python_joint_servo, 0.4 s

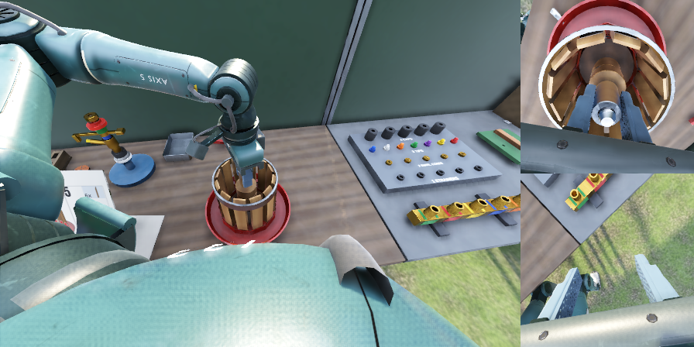R joints 131 93 -102 127 -83 101 34, 338 -391 311, 27 0 -96, 0 -100 0, 66. L joints 105 49 -103 129 -84 82 35, 343 165 192, 0 0 -100, 68 73 0, 29. Torso joints 391. Base. Head 22 50. Camera 101 29 534, 59 24 -77, 37 -93 0
right.servo_j([2.286, 1.627, -1.785, 2.209, -1.452, 1.770, 0.598])
right.gripper.move(0.066)
left.servo_j([1.829, 0.863, -1.805, 2.250, -1.467, 1.440, 0.612])
left.gripper.move(0.029)
torso.move(0.391)
base.move(0.000, 0.000, 0.000)
head.move(0.379, 0.880)

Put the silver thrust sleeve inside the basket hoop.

left.servo_j([1.817, 0.862, -1.815, 2.252, -1.487, 1.429, 0.616])
left.gripper.move(0.000)
head.move(0.378, 0.878)
